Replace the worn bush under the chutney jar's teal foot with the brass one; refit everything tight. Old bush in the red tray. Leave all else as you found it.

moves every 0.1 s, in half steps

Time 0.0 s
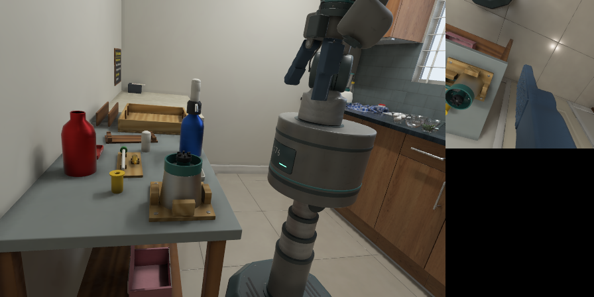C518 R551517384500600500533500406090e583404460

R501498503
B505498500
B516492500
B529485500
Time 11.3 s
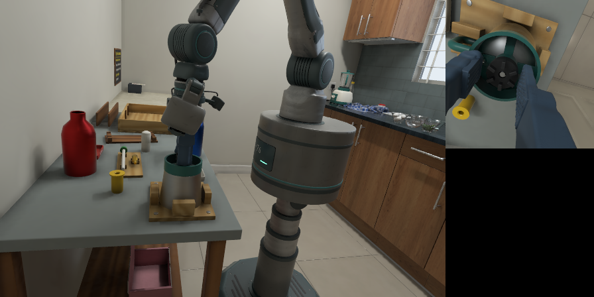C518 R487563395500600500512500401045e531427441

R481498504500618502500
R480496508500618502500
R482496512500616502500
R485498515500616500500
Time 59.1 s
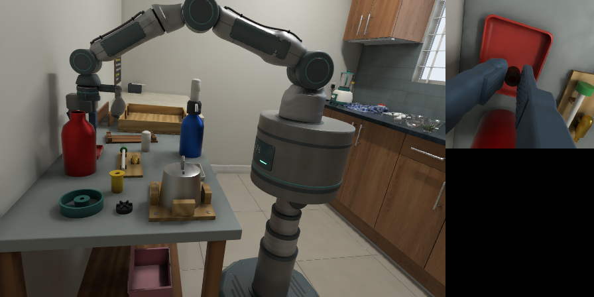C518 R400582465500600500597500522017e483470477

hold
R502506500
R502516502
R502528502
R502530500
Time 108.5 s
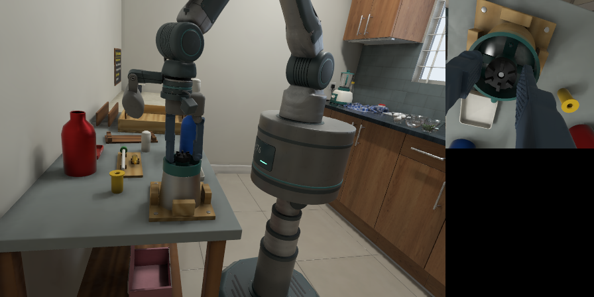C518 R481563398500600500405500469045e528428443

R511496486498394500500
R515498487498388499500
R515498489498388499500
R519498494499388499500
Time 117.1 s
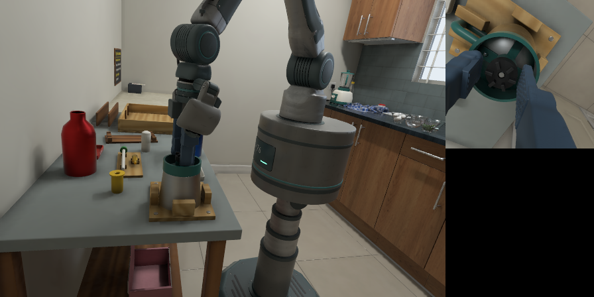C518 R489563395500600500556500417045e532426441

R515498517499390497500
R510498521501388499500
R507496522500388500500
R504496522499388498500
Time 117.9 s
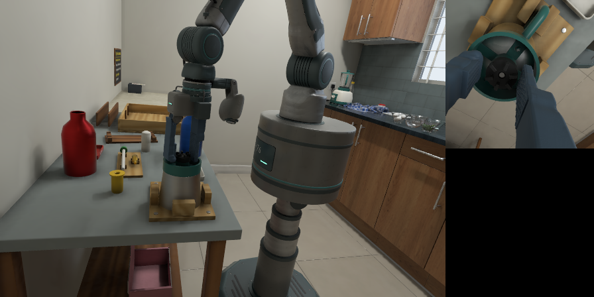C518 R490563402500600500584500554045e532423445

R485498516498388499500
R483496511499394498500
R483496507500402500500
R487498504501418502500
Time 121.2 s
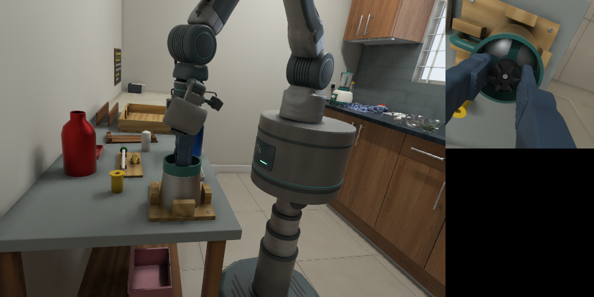C518 R486563395500600500517500401034e531427441

R485496502502612501500
R486496505502610502500
R487496508500602502500
R491496510501590502500
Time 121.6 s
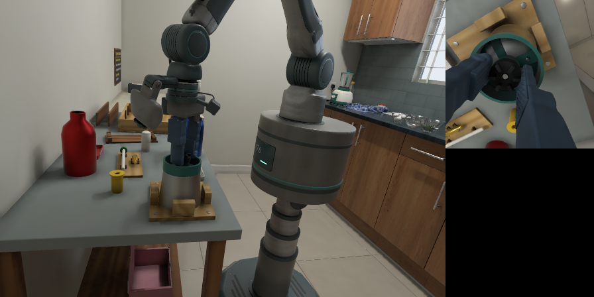C518 R483563396500600499443500418034e529428441

R494496510501572502500
R496496508503554500500
R497496509501548499500
R498496509501548498500
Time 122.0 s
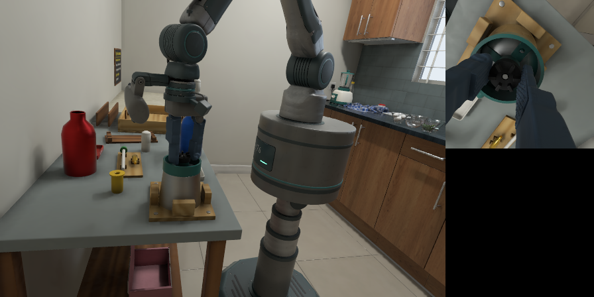C518 R482563397500600499415500448034e528428442

R498496511502550501500
R499496511502552501500
R500496511500552500500
R501496511500548500500
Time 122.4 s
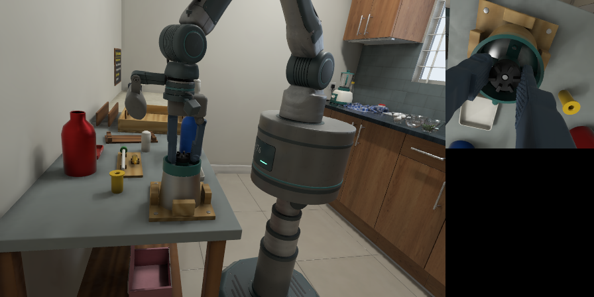C518 R482563398500600499402500481034e528427443

R500496508500532500500
hold
R502496504502506500500
hold
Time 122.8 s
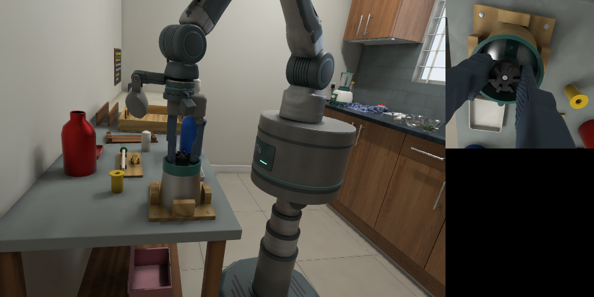C518 R481563399500600500401500489034e528427443

hold
R502496504500504500510
R502496504500504500508
hold
hold
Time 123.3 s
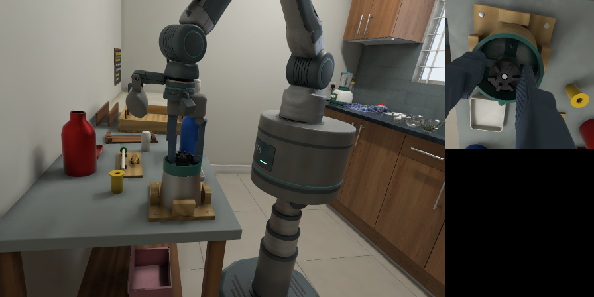C518 R481563399500600500400500490042e528427443

hold
R500494502
R496488502
R496474502
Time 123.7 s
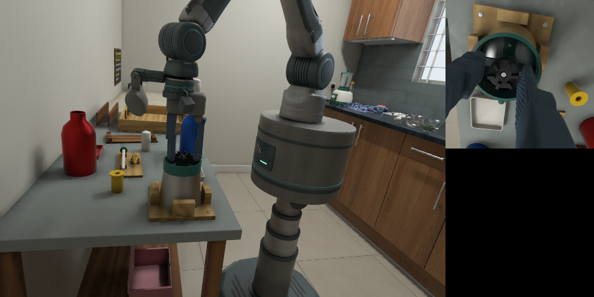C518 R481562399500600500400500491042e528427443

R500462502
R506452505
R509448509
R518436518
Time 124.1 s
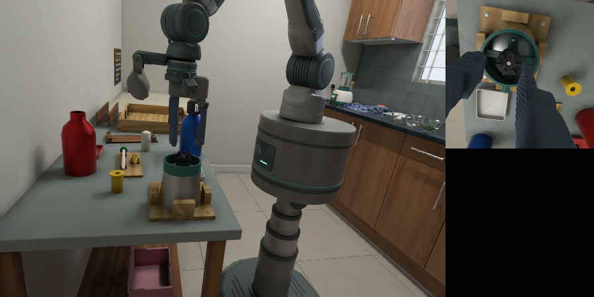C518 R482552400500600500400500491042e532422447

R528424525500500500528
R535418529
R535422529
R530438525
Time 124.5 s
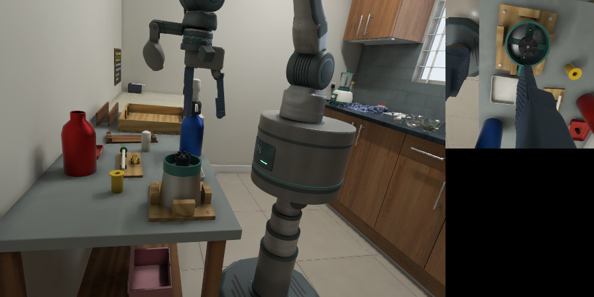C518 R489536405499600499400499491069e542413456

R522458518
R511480509
R504492504
hold
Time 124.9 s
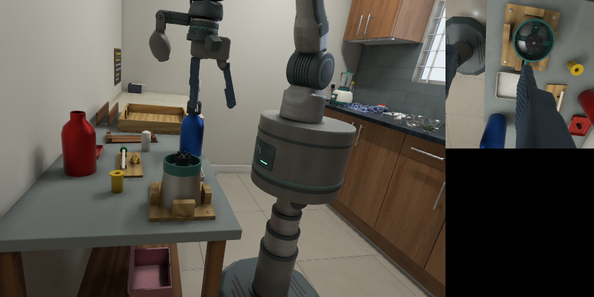C518 R491532407500600500400500491070e546410460

R502498502
hold
hold
hold
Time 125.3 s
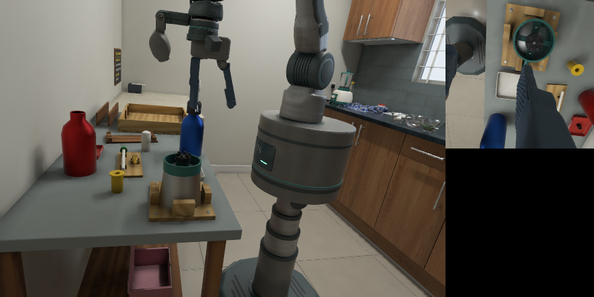C518 R491532407500600500400500491070e546410460

hold
hold
hold
hold
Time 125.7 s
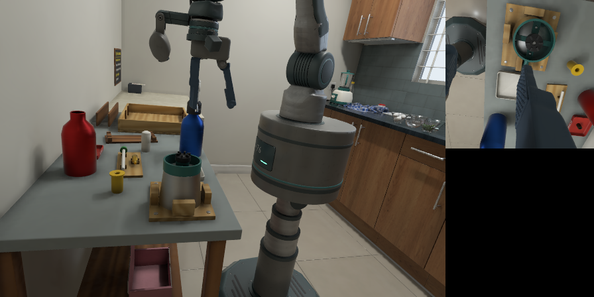C518 R491532407500600500400500491070e546410460

done
